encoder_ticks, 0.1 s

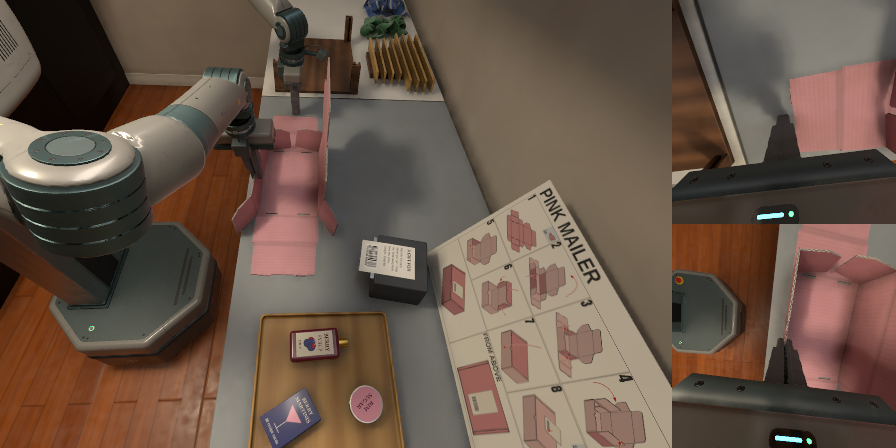R joints 87 25 -105 106 80 -65 -4, 561 -30 66, 6 17 -98, 100 -4 5, 3. L joints 83 42 -106 87 84 -71 45, 654 303 12, 1 3 -100, -4 -100 -3, 0. Torso joints 724. Base. Camera 685 -612 660, 9 58 -81, 100 -6 6
3036,2334,858,3260,2961,1303,1998,3,2996,2520,846,3032,3005,1245,2558,0,724,0,0,2048

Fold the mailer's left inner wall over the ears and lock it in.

3027,2331,852,3253,2950,1309,1998,0,2995,2516,845,3033,3007,1243,2561,0,723,0,0,2048
